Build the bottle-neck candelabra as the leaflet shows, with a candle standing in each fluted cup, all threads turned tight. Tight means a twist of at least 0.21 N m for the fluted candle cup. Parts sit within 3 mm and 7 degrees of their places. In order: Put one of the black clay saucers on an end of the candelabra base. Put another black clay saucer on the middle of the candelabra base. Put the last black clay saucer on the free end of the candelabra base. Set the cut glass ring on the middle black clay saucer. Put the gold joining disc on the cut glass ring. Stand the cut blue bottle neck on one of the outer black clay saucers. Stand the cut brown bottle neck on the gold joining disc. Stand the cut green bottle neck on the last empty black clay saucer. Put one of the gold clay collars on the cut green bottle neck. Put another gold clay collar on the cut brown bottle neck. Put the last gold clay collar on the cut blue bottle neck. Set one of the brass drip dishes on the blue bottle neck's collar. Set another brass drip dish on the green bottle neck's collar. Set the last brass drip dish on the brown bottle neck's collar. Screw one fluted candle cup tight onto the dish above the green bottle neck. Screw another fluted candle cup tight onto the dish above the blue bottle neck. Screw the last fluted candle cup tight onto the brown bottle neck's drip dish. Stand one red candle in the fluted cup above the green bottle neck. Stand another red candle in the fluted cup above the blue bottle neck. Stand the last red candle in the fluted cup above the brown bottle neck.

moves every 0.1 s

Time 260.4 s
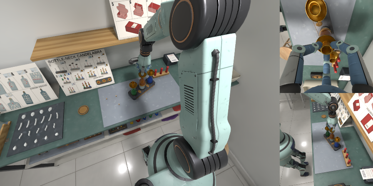C557 R500632380494600500519501598023t500480646i517510646m484511645e528523309 E480557

R500500500496558501500
R500500500496559501500m513489493
R500500500496560501500
R500500500497559500500
R500500500497560500500
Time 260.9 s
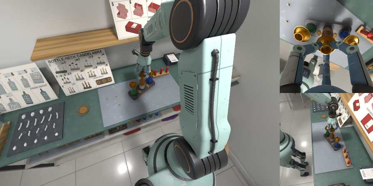C557 R500632380494600500596506526023t500480646i517510646m483510645e528523309 E480557

R500500500496560501500
R500500500496559501500
R500500500496559500500
R500500500496559500500t500513494i485493493m514491493
R500500500497548500500t500508497i491496497m508495497
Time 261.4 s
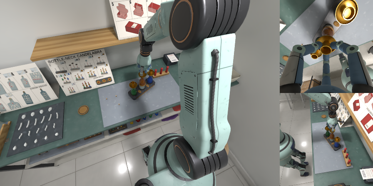C557 R500632380494600500565504424023t500480646i516510645m483510646e528523309 E480557

R500500500499525500500t500501500i499499500m501499500
R500500500501497500500t500498500i502501500m499501500
R500500500502468500500t500496500i503502500m497501500
R500500500503450500500m498501499
R500500500504444500500
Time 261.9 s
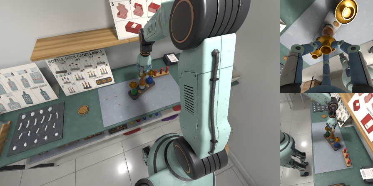C557 R500632380494600500579505439030t500476647i519512646m480511646e528523308 E480557

R500500500504443500500t500499500i501500500m499501500
R500500500503443500500t500499500i502500501
R500500500503444500500m499501501
R500500500504444500500
R500500500504444500500i501501500
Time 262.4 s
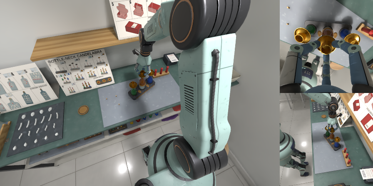C557 R500632380493600500591506541033t500475647i521512647m479512647e528523309 E480557

R500500500504444500500
R500500500504444500500
R500500500504444499500
R500500500504444499500
R500500500504444500500
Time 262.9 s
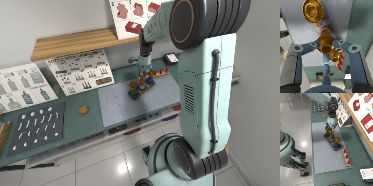C557 R500632380494600501509500600034t500475647i522513647m478512647e528523308 E480557

R500500500503443500500
R500500500503443499500
R500500500504443499500
R500500500504444500500
R500500500504444500500
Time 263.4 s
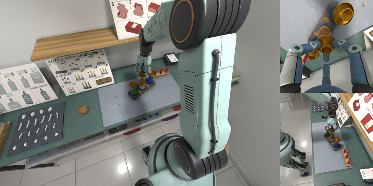C557 R500631380494600500417494556034t500475647i522513647m478512647e528523308 E480557

R500500500504444500500
R500500500504444499500
R500500500504444499500
R500500500503454500500t500506500i495497500m504498500
R500500500501477500500
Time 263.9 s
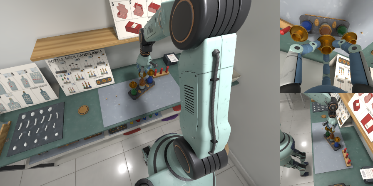C557 R500631380493600501409494459033t500476647i521512647m479512647e528523308 E480557

R500500500500494500500t500506500m505497500
Ri495497500m505497500
Rt500505498i494497498m505497498
Rt500510496i488493494m511494494
Rt500514493i483490490m517490490
R500501500499511500500t500519490i477486485m523487485
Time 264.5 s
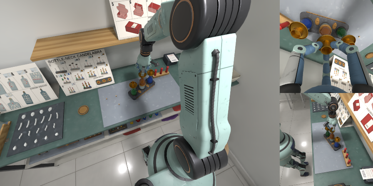C557 R500632380493600500411494454024t500481647i517510647m482510647e528523309 E480557

R500500500498534500500t500524486i472483479m529484480
R500500500497551500500i471484479
R500500500496557500500m528483480
R500499500496558500500m527482480
R499499500496558501500
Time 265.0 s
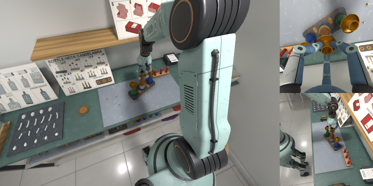C557 R500632380494600500408494540022t500482646i517509647m484511646e528523309 E480557

R500499500496558501500
R500499500496558501500
R500499500496558500500
R500499500496558500500i470485479m526482482
R500499500496557501500
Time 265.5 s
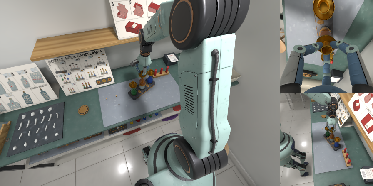C557 R500632380494600500494499600022t500481646i518508647m484510645e528523309 E480557

R500499500496558501500
R500499500497552501500
R500499500498538500500
R500499500498527500500i469487479m525482483
R500499500498523501500
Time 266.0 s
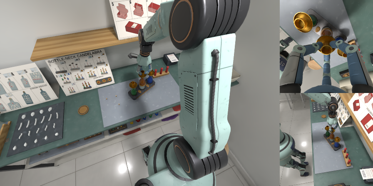C557 R500632380494600501569503572022t500481646i518508646m485511645e528523309 E480557

R500499500498523501500m524481483
R500499500498523501500
R500500500499523501500
R500500500499523500500
R500499500498520500500i468488479m524480483
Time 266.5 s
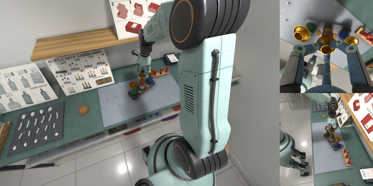C557 R500632380494600501593505536022t500481646i518508646m485511645e528523309 E480557

R500499500499514501500
R501500500500510501500
R501500500500508500500i468488478m523479482
R500499500499508500500
R500499500499508501500
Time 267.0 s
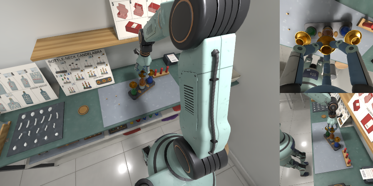C557 R500632380494600501598506517022t500481646i518508646m485511645e528523309 E480557

R501500500499508501500
R500499500500508500500i467490479m522478483
R500499500500508500500
R500499500499508500500
R500500500499509501500
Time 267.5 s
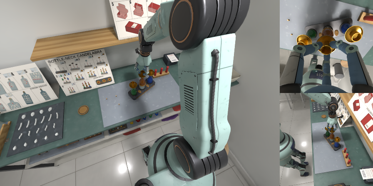C557 R500632380494600500600506503022t500481646i517508646m484511645e528523309 E480557

R500500500500509501500
R501499500500508500500t501524487m522477483
R500500500500497500500
hold
hold
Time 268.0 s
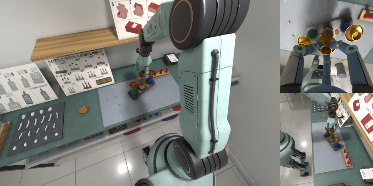C557 R500632380494600500600506500022t500481646i517508646m483510646e528523309 E480557

hold
hold
R500500500500503500500
R500500499499506500500
R500500499499507500500
R500500500500507500500t501524487i467490479m522477482
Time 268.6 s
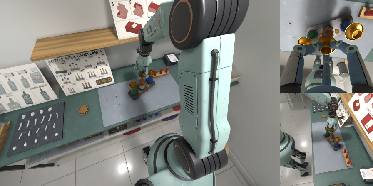C557 R500632380494600500600506494022t500481646i517508646m483510646e528523309 E480557

hold
hold
R500500500500500500500
hold
hold
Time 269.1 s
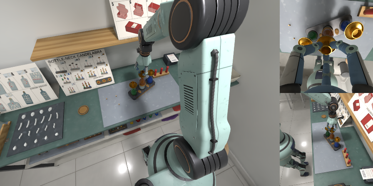C557 R500632380494600500599506492022t500481646i517508646m483509646e528523309 E480557

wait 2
Rt501515493i479494489m516488491
Rt500503499i496499499m503497499
Rt500498500i501501500m499501500
Rt500496500i503502500m497501500
Rt500496500i503503500m496501500
hold
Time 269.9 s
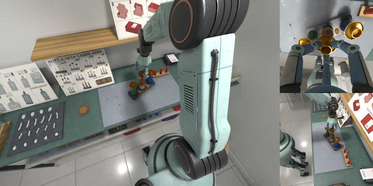C557 R500632380494600500599506491029t500477647i520510646m480511646e528523309 E480557

Rt500498500i502502500
Rm499501500
R500498500500499500500t500499500i501501500m499501500
R500493500500498500500t500499500
R503486503500492500500
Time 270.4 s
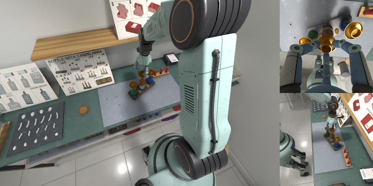C557 R500630380494600500600506494035t500475647i522512647m478512646e528523308 E480557

R508480509499479499500i500501500
R514479515499466498500
R520482522500458498500
R524488527500454498500t500502499i498499499m502499499
R525497530500452497500t500505499i493496498m506497498
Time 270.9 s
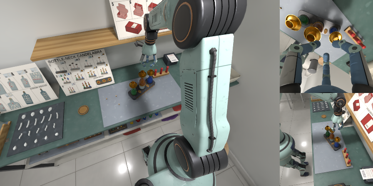C557 R510621391499600497579503561033t500475646i521512646m479512646e530525312 E480557

R524506531501452497500t500501500i498499500m501499500
R522514529502452498500t500504499i495497498m505497498
R521520528502452498500t500498501i503501501m498501501
R519524526502452498500
R518527524503452498500t500498501
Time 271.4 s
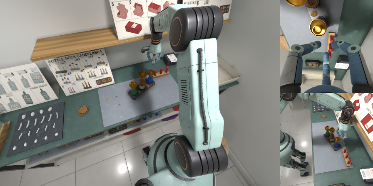C557 R522631407504600501500499600030t500476647i520511646m480511646e533536324 E480557

R518529523504452499500
R517530521504452499500
R515532518504452500500
R513534515503453500500
R510535511503456500500
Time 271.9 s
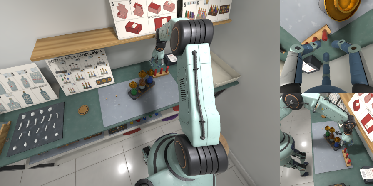C557 R530648417500600508423495563031t500476647i521511646m479512646e537546333 E480557

R507532507503465501500
R503523503502480501500
R500513501501492500500
R500506500
hold
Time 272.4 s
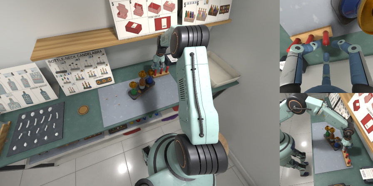C557 R531657418496599510409493540031t500476647i521511646m479512646e538551336 E480557

hold
R500505499
R500512498
R500522498
R500528499t500505500i496498500m504498500
